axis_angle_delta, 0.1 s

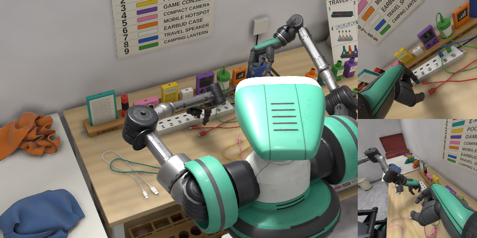R 521 -233 262, -57 43 -70, 61 79 -2, 11, tips 15 28 124, 15 65 125, 6 43 75, -10 40 66, -21 39 60. L 557 -32 84, -1 0 -100, -100 -10 1, 14, tips 15 -26 125, 16 -67 125, 7 -44 74, -10 -40 66, -22 -39 60. Base. Camera -653 608 1324, 67 -31 -67, -41 -91 1

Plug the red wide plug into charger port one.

right position: -0.3 -0.1 0.5; rotation: 0.53 0.37 0.76 3.9; gripper: 1.2; thumb: 0.0 -0.1 0.0; index: 0.0 0.0 0.0; middle: 0.0 0.0 0.0; ring: 0.0 0.0 0.0; little: 0.0 0.0 0.0
left position: -0.1 -0.8 -1.8; rotation: 0.26 -0.12 0.96 1.0; gripper: 1.4; thumb: 0.0 0.0 -0.1; index: 0.0 0.0 0.0; middle: 0.0 0.0 0.0; ring: 0.0 0.0 -0.1; little: 0.0 0.0 0.0
base: 0.0 0.0 0.0
